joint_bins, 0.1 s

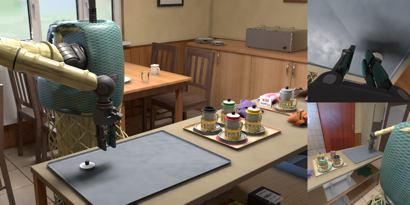R joints 138 68 31 123 -83 -70 55, 581 -402 91, 0 1 -100, -17 -99 -1, 30. Torso joints 619. Base. Camera 1636 -1311 669, -63 72 -29, 75 66 -1

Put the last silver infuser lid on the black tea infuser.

135 140 122 128 122 122 121 69 128 128 128 128
